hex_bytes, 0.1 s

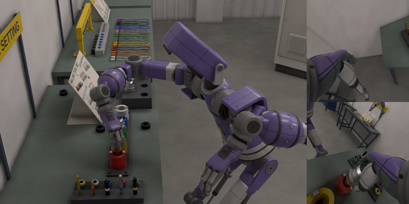R -181 1059 1488, 1 100 1, 51 1 -86, 54, tips 14 12 125, 23 81 125, 7 81 125, -10 43 55. L 193 895 1017, 0 100 0, 83 0 55, 96, tips 15 12 123, 21 -106 124, 4 -106 125, -13 -107 122. Base. Camera 1217, -1 50 86, 100 1 0

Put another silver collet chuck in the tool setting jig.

8077FB885800800800960800800800800800800800800800800800800800800800800800800000800800800800800800800800800800800800800800800
